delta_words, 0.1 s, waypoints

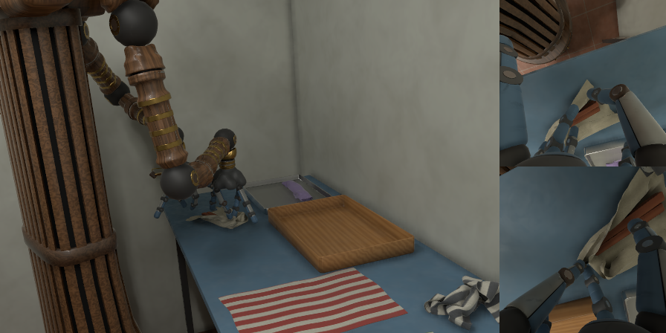R -122 663 1800, -1 100 0, 74 0 67, 0, tips 0 -7 182, 115 0 177, 1 10 183, -129 0 171. L -298 652 1908, 8 99 6, -70 1 72, 30, tips 0 25 179, 145 0 159, 0 -25 179, -145 0 158. Base. Camera 725, -2 26 97, 100 8 0

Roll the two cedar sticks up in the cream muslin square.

R right 2 down 1 away 2 cw 3t500525486i500500500m499466479r500500500 L right 1 open 1t500501500i502500498m500500500r499500499 B500500500
